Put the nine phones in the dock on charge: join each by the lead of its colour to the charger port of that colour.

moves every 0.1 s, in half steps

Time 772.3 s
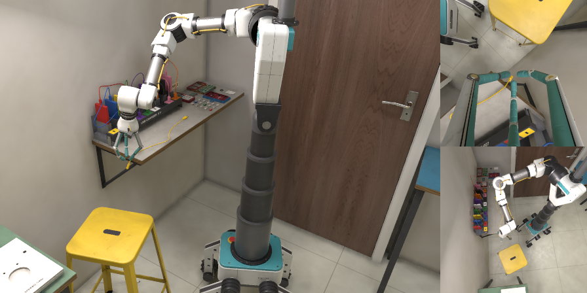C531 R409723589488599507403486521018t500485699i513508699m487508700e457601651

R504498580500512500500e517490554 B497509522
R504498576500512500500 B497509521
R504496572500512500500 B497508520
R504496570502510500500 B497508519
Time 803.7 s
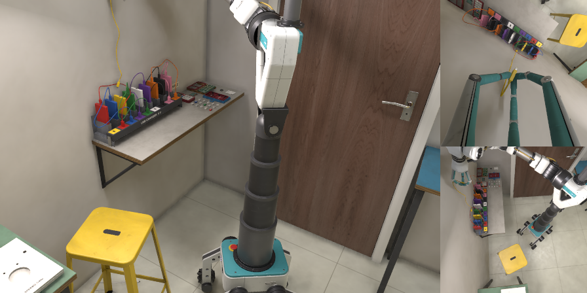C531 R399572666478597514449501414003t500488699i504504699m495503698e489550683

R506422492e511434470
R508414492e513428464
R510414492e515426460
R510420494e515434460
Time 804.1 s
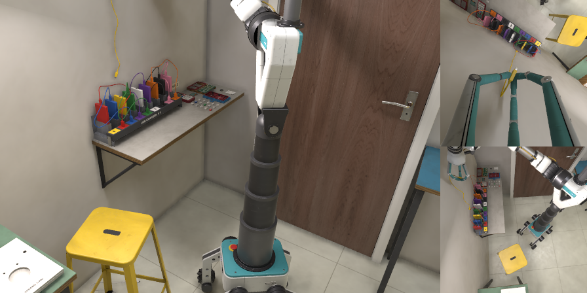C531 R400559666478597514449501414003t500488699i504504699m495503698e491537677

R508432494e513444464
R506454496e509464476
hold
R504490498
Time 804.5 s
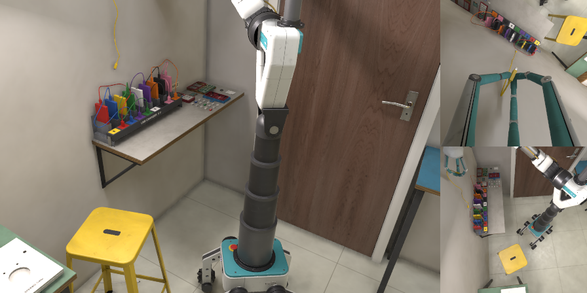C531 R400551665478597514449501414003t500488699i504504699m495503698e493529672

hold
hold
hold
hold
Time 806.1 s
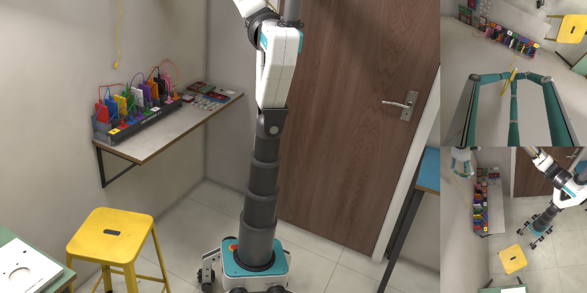C531 R408551657483597519436504423003t500488699i504504698m495503698e496525671

R574504410508542490500e513466472
R576510408508544490500e517460466
R578518406508546490500e519458462
R576532406508546490500e513462464
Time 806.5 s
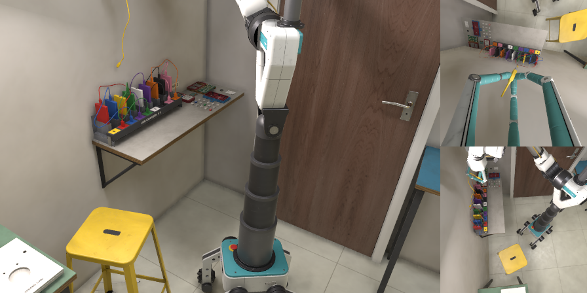C531 R421553642495596527419512443003t500488699i504504698m495503698e499518665

R574546408508546490500e507470468
R568564412508544490500e499484476
R566578418506542492500e490496484
R562590421506540492500
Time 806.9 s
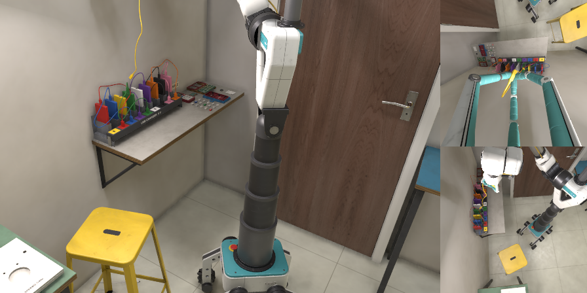C531 R433564627507594532408519465003t500488699i504504698m495503698e499514659

R556598427506538494500
R554600429506536494500
R552602429506536494500e479496475
R552604431506534494500e477496469
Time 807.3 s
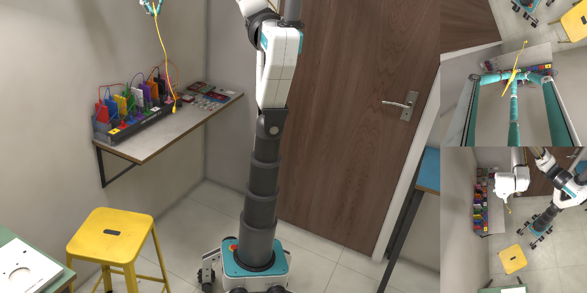C531 R441579617516593533404523484003t500488699i504504698m495503698e496513655

R550606433506534494500e467506473
R545610439506530496500e460516479
R539612447506526496500e454524483
R531612459504520498500e446542497
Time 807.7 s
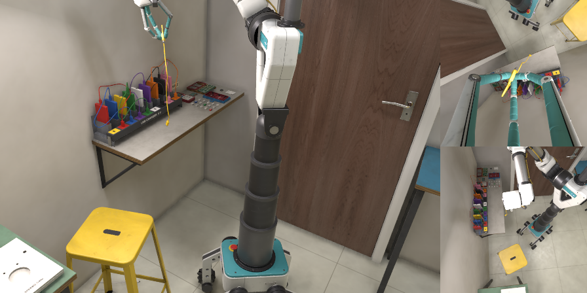C531 R450601606526590534404526504003t500488699i504504698m495503698e490514650

R525612469504514500500e446548501
R517614478504508500500e448546501
R510614486504504502500e446554505
R506614490e444564509
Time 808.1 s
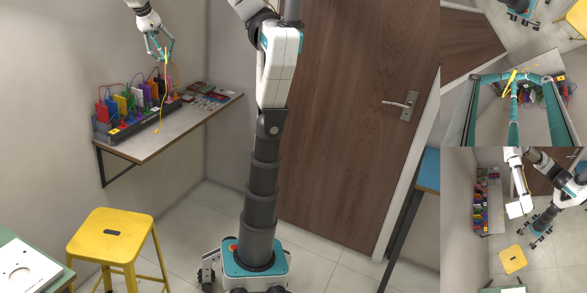C531 R452620602527590535404526510003t500488699i504504698m495503698e480521648

R504616494502500502500
R502616496502500502500
R502608496504500502500e452558495
R504576496e466546501
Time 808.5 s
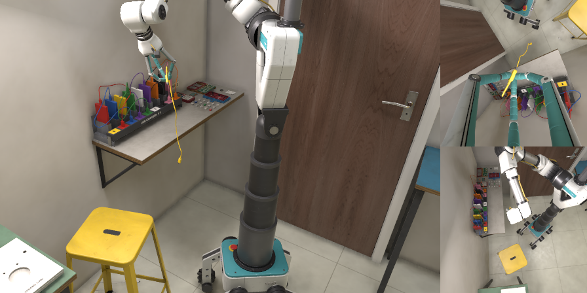C531 R452639602527589537404525510003t500488699i504504698m495503698e471532648

Re482530506
hold
R504500498
hold
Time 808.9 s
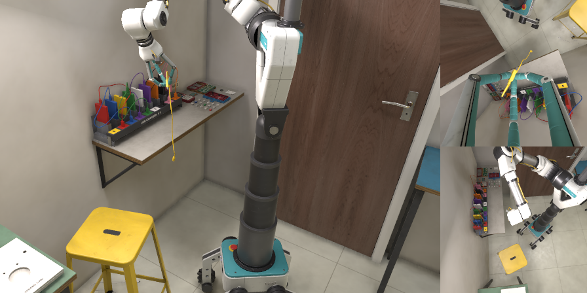C531 R452643602527589537404524510003t500488699i504504698m495503698e469535648

R502498496
hold
hold
R502498498
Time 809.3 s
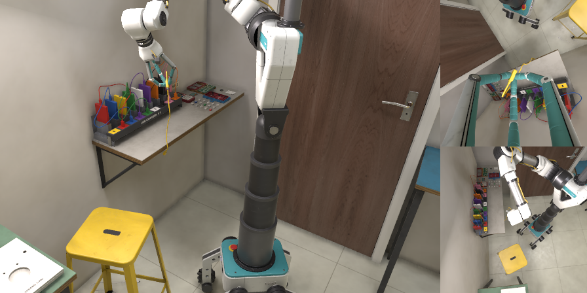C531 R452643602527589537404525510003t500488699i504504698m495503698e469535648

R500498498
hold
hold
hold
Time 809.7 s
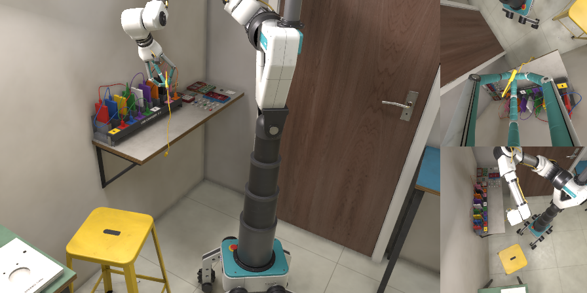C531 R452643602527589537404525510003t500488699i504504698m495503698e469535648

hold
hold
hold
hold
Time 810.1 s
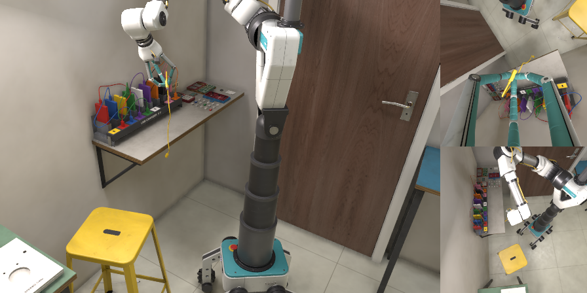C531 R452643602527589537404525510003t500488699i504504698m495503698e469535648

R502536496502498502500
R502574496e464562503
R500606496504496504500e454578499
R494614498504494504500e452594503
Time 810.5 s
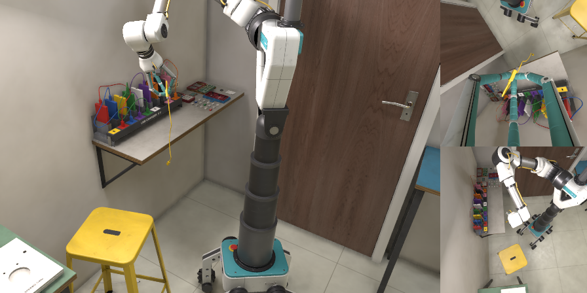C531 R451655602525589539403523509003t500488699i504504698m495503698e464542647

R486610502506488508500e456594497
R478604505506480512500e462598501
R466594509508470516500e468592499
R458582513508464518500e476590507
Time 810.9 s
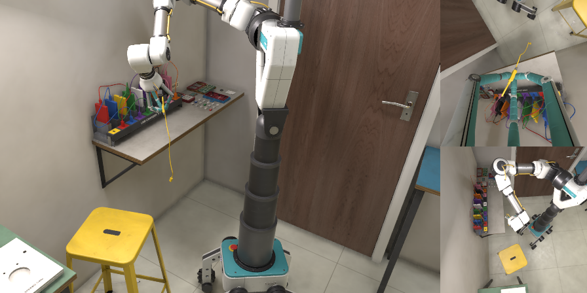C531 R446673604514588545401517498003t500488699i504504698m495503698e457558646

R452568515508460518500e484582512
R450556517508458518500e490580516
R450548519510456520500e496570520
R450544519510456520500e499558522
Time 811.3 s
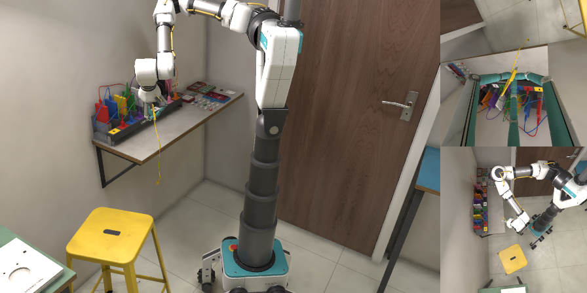C531 R437682607497587550403509478003t500488699i504504698m495503698e454571647

R450542519510456520500e503562528
R447540521508456520500e511572538
R447542521508458520500e513574540
R445542523510458520500
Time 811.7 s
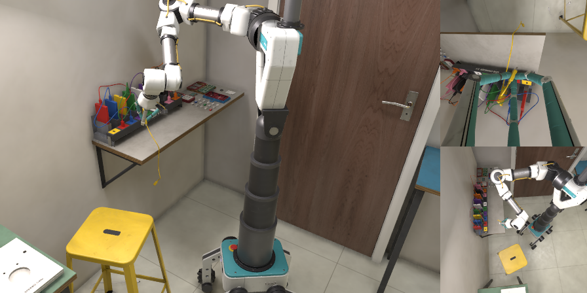C531 R425690612472582550412500452003t500488699i504504698m495503698e455582652

R439540525512458520500e523576545
R435540526514458520500e529582549
R433538530514464518500e533588547
R431532532516470518500e533578541
